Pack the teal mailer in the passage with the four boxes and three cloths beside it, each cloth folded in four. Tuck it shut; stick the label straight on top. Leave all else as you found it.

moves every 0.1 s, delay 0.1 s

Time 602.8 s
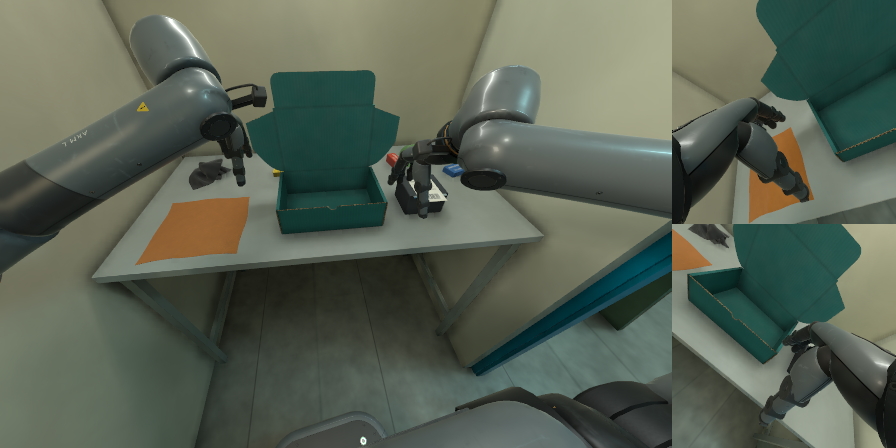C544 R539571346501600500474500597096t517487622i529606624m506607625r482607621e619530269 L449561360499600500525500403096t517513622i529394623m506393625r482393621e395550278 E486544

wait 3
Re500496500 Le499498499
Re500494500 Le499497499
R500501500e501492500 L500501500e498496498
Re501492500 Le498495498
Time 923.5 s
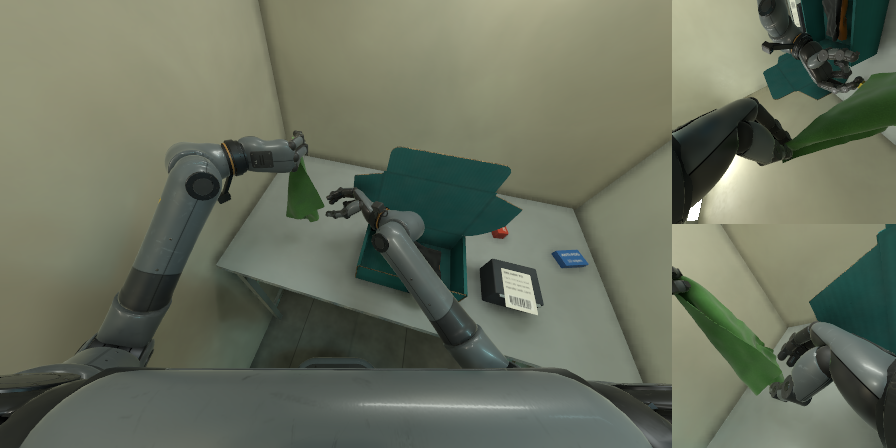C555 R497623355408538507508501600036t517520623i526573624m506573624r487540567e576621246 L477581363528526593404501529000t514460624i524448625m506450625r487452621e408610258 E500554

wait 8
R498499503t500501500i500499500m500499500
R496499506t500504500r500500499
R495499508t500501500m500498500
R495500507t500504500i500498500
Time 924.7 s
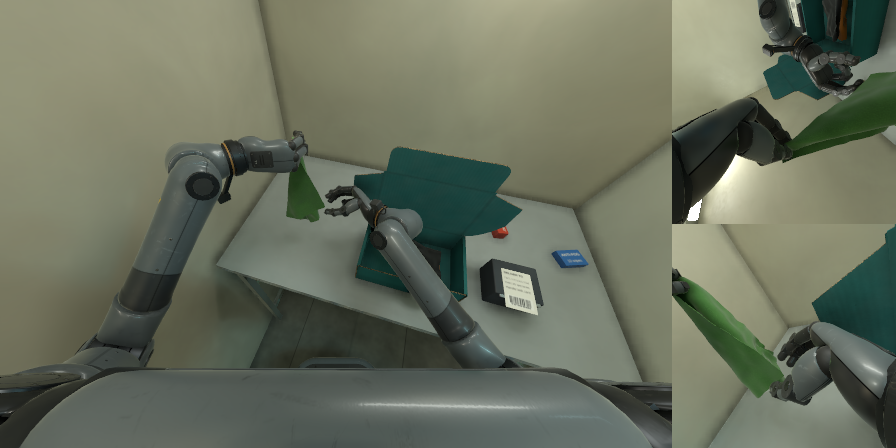C555 R496623357408538507508500600033t517522623i526572624m506572624r487540567e575621247 L477581363528526593404501529000t514460624i524448625m506450625r487452621e408610258 E500554

R493501504t500499500i500499500
R491503501t500504500i500499500m500499500
R490504500t500499500r500500501
R489505500t501500500i500499500m500499500
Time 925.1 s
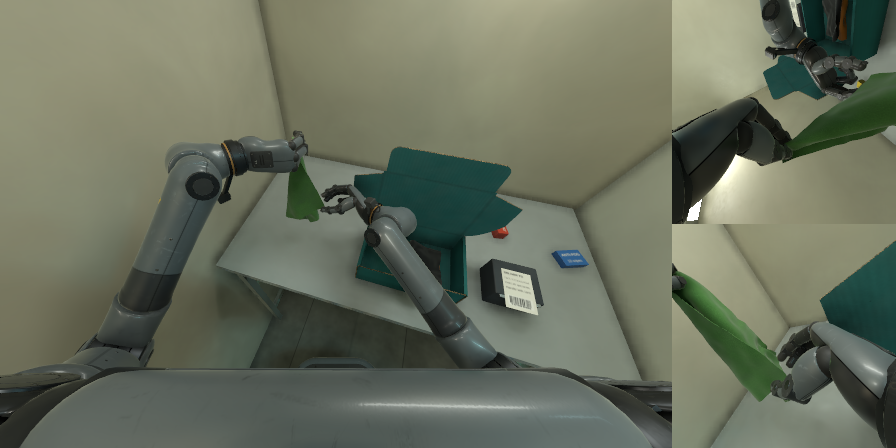C555 R492624358408538507508501600030t517524623i526571624m506571624r487540566e573621250 L477581363528526593404501529000t514460624i524448625m506450625r487452621e408610258 E500554

R489505500t500499500
R491504500
R495502500
R498500500
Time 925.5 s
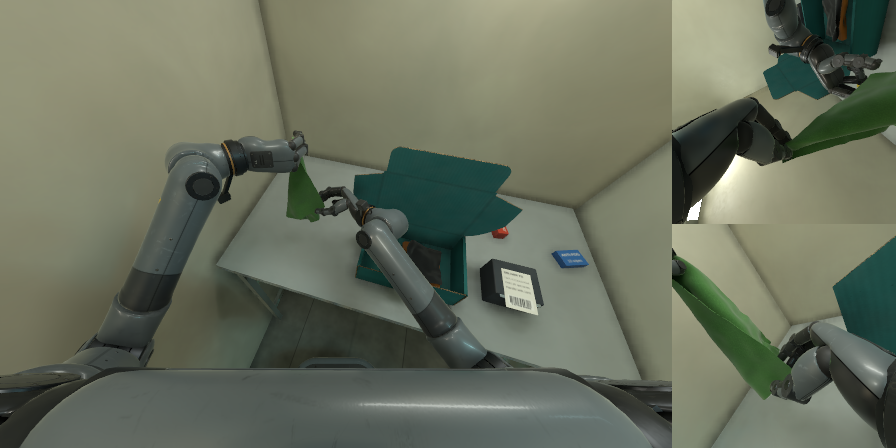C555 R488626358408538507508501600030t517524623i526570624m506570624r487540567e569621250 L477581363528526593404501529000t514460624i524448625m506450625r487452621e408610258 E500554

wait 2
Rt500502500i500498500m500498500
Rt500505500i500496500m500496500
Ri500496500m500496500
Rt500504500i500496500m500496500
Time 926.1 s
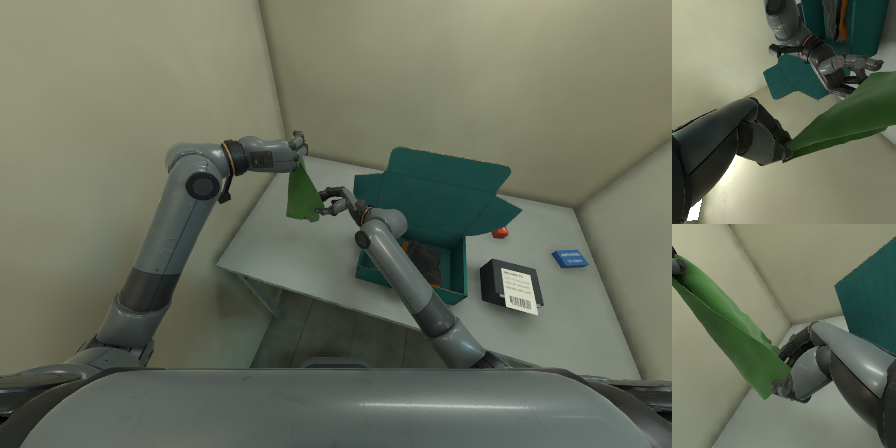C555 R488625359408538507508500600025t517526623i525568624m506568624r487540567e569622250 L477581363528526593404501529000t514460624i524448625m506450625r487452621e408610258 E500554

Rt500504500i500496500m500496500
Rt500504500i500496500m500496500
Rt500504500i500496500m500496500
Rt500504500i500496500m500496500
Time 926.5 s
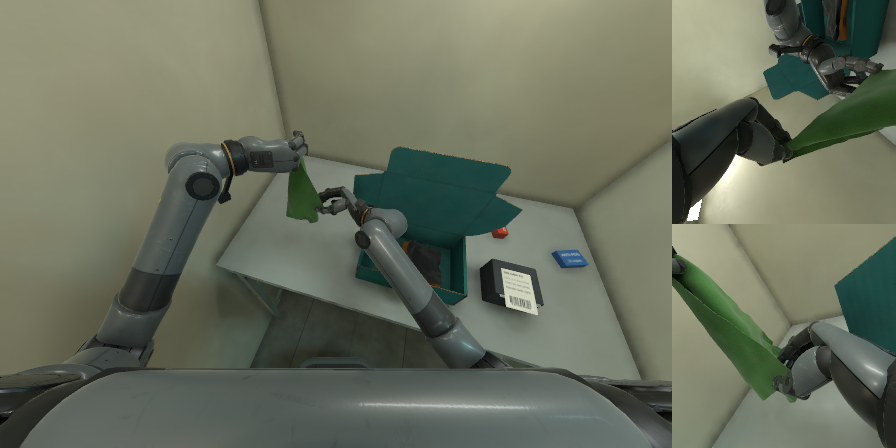C555 R488625359408538507508500600015t517531623i525563624m506563624r487540567e569622250 L477581363528526593404501529000t514460624i524448625m506450625r487452621e408610258 E500554

Rt500504500i500496500m500496500
Rt500504500i500495500m500496500
Rt500504500i500495500m500496500
Rt500504500i500495500m500495500
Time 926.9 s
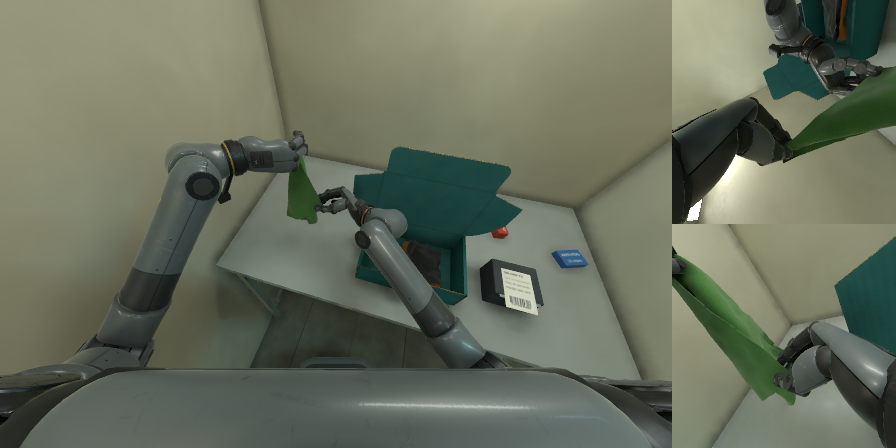C555 R488625359408538507508500600005t517536624i524558625m506558624r487540567e569622250 L477581363528526593404501529000t514460624i524448625m506450625r487452621e408610258 E500554

Rt500504500i500495500m500495500
Rt500504500i500495500m500495500
Rt500505500i499494500m500495500
Rt500506500i499493499m500495500
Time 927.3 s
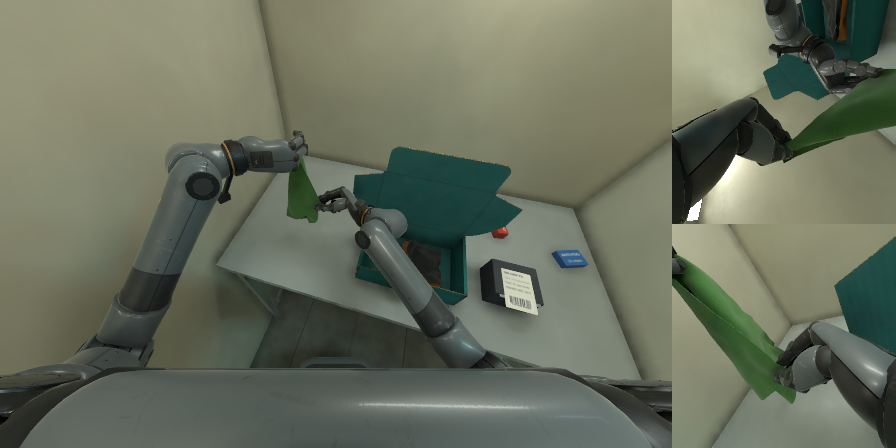C555 R488625359408538507508500600000t517538624i524554625m506553625r487540567e569622250 L477581363528526593404501529000t514460624i524448625m506450625r487452621e408610258 E500554

Rt500504499i500496499m500498499
Rt501512496i499492497m500495497r500500499
Rt502519494i499489496m500492496r500500497
Rt502522492i499487495m500490495
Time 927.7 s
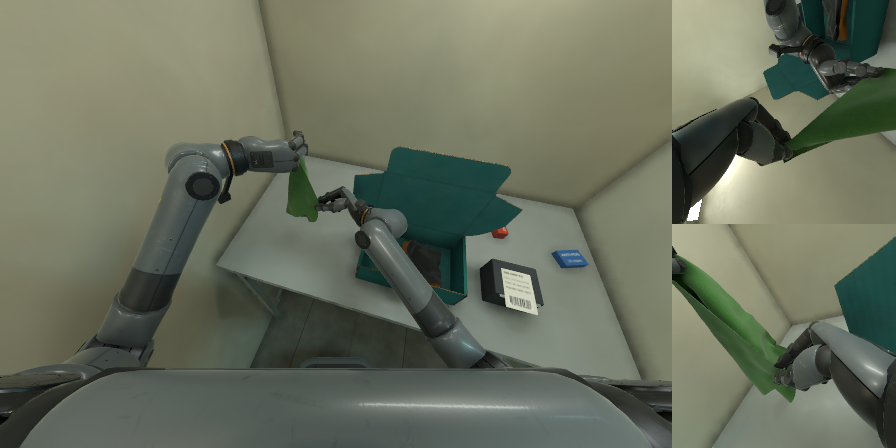C555 R488625359408538507508500600000t516537625i524552625m506551625r487540567e569622250 L477581363528526593404501529000t514460624i524448625m506450625r487452621e408610258 E500554

Rr500500497
Rr500500497
Rr500500497
Rr500500497
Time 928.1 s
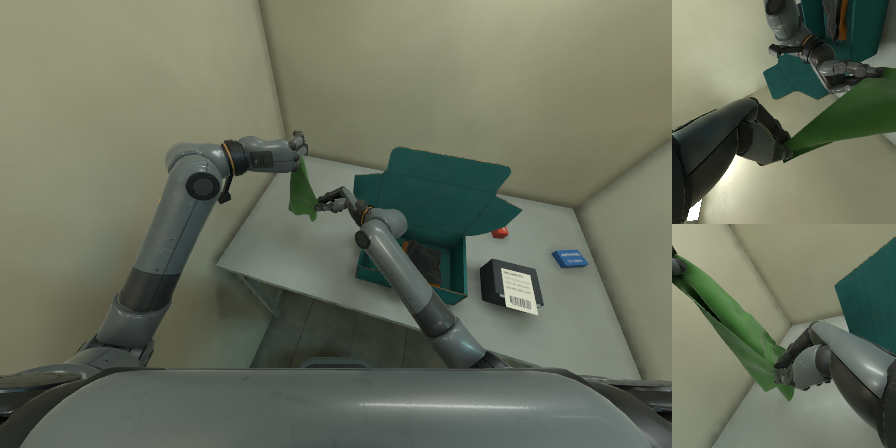C555 R488625359408538507508501600000t516538625i524552625m506551625r487540563e569622250 L477581363528526593404501529000t514460624i524448625m506450625r487452621e408610258 E500554

Rr500500497
hold
Rr500501497
hold
hold
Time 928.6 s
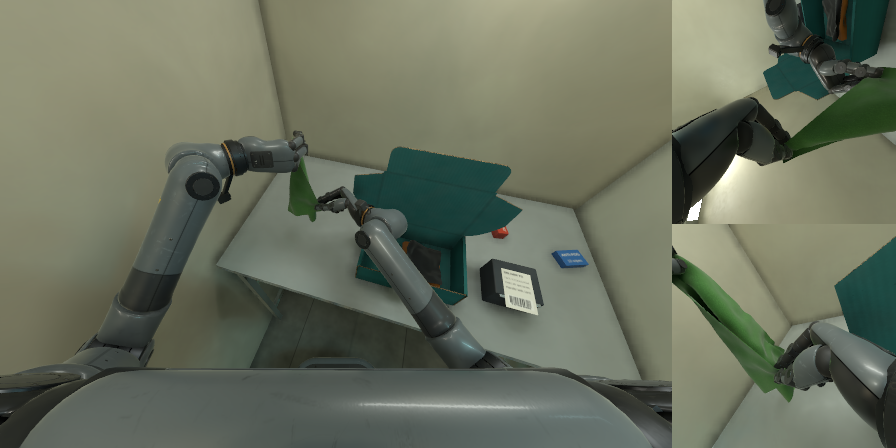C555 R488625359408538507508500600000t516538625i524552625m506551625r487541558e569622250 L477581363528526593404501529000t514460624i524448625m506450625r487452621e408610258 E500554

Rr500501499
hold
Rr500501499
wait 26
R501499497501500498500 L497501498497498500500
R503497495502499496500 L495503497493495499500e504503498
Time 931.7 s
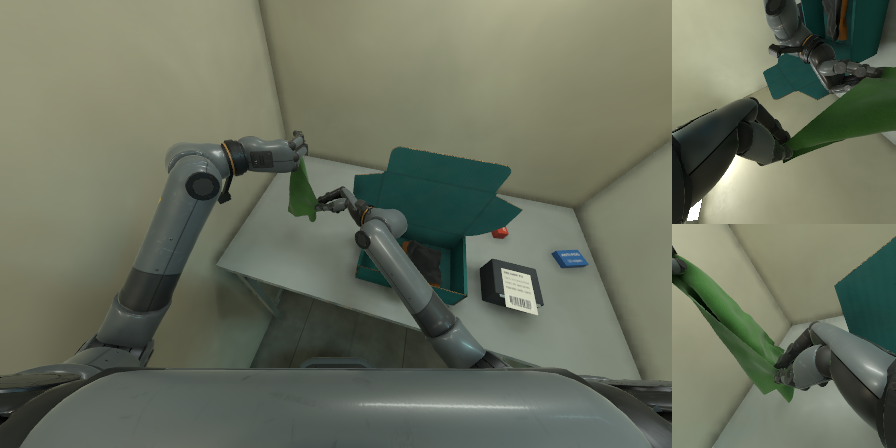C555 R488625358408538507508500600000t516538625i524552625m506551625r486542556e569622250 L477581363528526593404501528000t514460624i524448625m506450625r487452621e408610258 E500554

R503496493502499494500 L494503496492494499500
R503496493501498494500 L494503496492493499500
R502496494501498494500 L493503497491493499500
R502496494502499494500 L493504498491493498500
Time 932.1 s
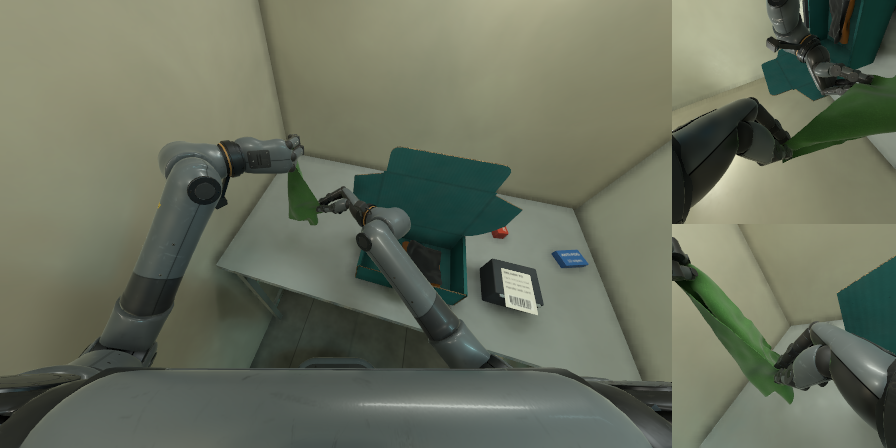C555 R490624356411546506506497600000t516538625i524552625m506551625r486542556e570622249 L474583361519537591402505519000t514460624i524448625m506450625r487452621e409611257 E500554

R502496494502499494500 L493503498492493498500
R503496494502498495500 L494503496493493498500
R503495493502498495500 L494503496493492498500
R503496493501499494500 L494504497492492498500
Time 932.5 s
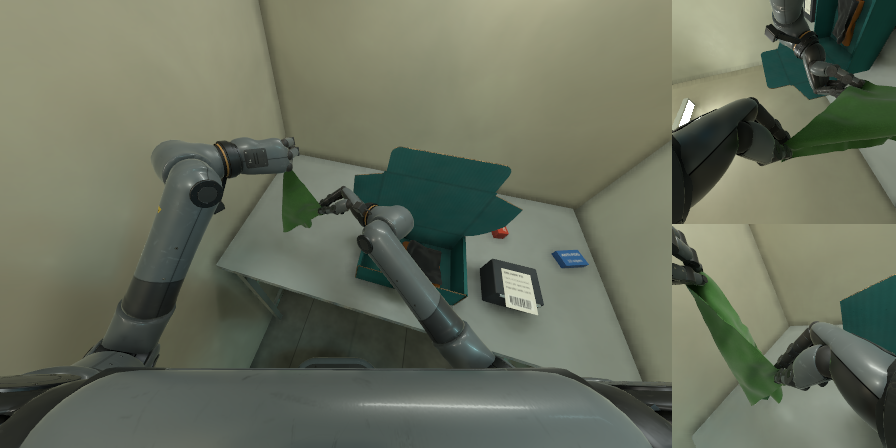C555 R491623353415553506503494600000t516538625i524552625m506551625r486542556e572621248 L471585360511547588401510507000t514460624i524448625m506450625r487452621e410612256 E500554

R502496494501499494500 L494503497492492498500
R500495495502498494500 L494503497493492497500
R500495495502498494500 L494503497493492497500
R500494495502499495500 L494503498493492497500e508504499
